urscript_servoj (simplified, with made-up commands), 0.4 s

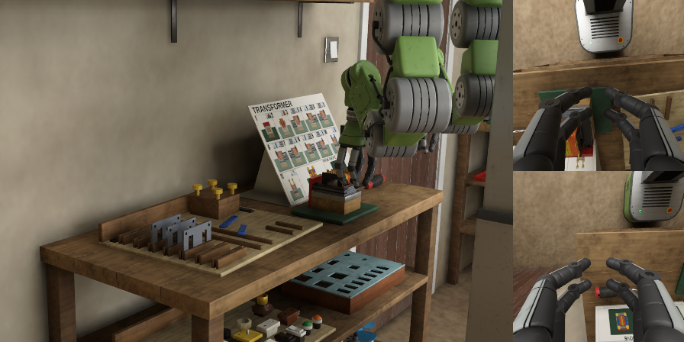R joints 51 -18 73 63 73 -163 -68, 328 -504 136, 0 0 -100, 0 100 0, 22, tips 19 -19 147, 18 19 146, -18 19 147, -18 -19 146. L joints -49 -34 84 62 58 -145 10, 317 -73 116, 1 -1 -100, 11 99 -1, 18, tips 19 17 147, 18 -17 147, -18 -16 147, -18 16 147. Torso joints 769. Base. Camera -518 1488 536, 58 -79 -22, -80 -59 2
right: servoj([0.8901, -0.3183, 1.2700, 1.1050, 1.2750, -2.8369, -1.1822])
right: rq_move(211)
right: set_thumb([0.019, -0.019, 0.147])
right: set_index([0.018, 0.019, 0.146])
right: set_middle([-0.018, 0.019, 0.147])
right: set_ring([-0.018, -0.019, 0.146])
left: servoj([-0.8493, -0.5893, 1.4703, 1.0744, 1.0110, -2.5346, 0.1797])
left: rq_move(219)
left: set_thumb([0.019, 0.017, 0.147])
left: set_index([0.018, -0.017, 0.147])
left: set_middle([-0.018, -0.016, 0.147])
left: set_ring([-0.018, 0.016, 0.147])
set_torso([0.769])
set_base([0.000, 0.000, 0.0000])

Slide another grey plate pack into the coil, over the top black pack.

right: servoj([0.8903, -0.3241, 1.2887, 1.0880, 1.2588, -2.8198, -1.1985])
right: set_middle([-0.018, 0.019, 0.146])
right: set_ring([-0.018, -0.020, 0.146])
left: servoj([-0.5872, -0.6963, 1.4832, 1.2162, 1.1322, -2.6761, -0.2300])
left: rq_move(223)
left: set_thumb([0.019, 0.017, 0.146])
left: set_index([0.018, -0.016, 0.147])
set_torso([0.768])
set_base([0.000, 0.000, 0.0001])
